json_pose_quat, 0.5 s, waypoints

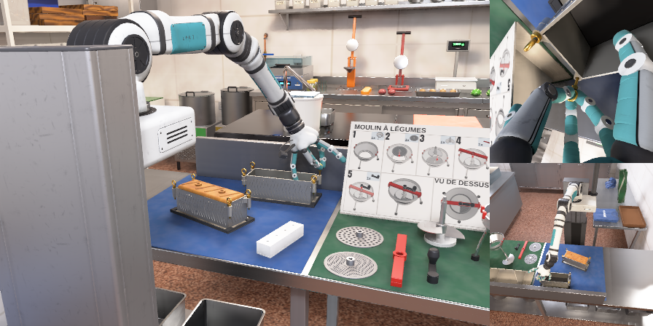R 805 -216 114, 22 -47 -85, 98 10 20, 0, tips 0 -6 144, 89 -29 145, 6 8 147, -5 7 148, -89 -29 145. Base. Camera -588 -529 552, 88 37 -29, 38 -92 -2
{"arm": {"position": [0.805, -0.216, 0.114], "rotation": [0.252, 0.664, 0.698, -0.097], "gripper": 0.000, "thumb": [0.000, -0.006, 0.144], "index": [0.089, -0.029, 0.145], "middle": [0.006, 0.008, 0.147], "ring": [-0.005, 0.007, 0.148], "little": [-0.089, -0.029, 0.145]}, "base": [0.000, 0.000, 0.000]}

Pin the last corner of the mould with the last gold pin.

{"arm": {"position": [0.804, -0.216, 0.099], "gripper": 0.025, "thumb": [0.000, 0.020, 0.124], "middle": [-0.012, -0.017, 0.125], "ring": [0.012, -0.017, 0.125]}}
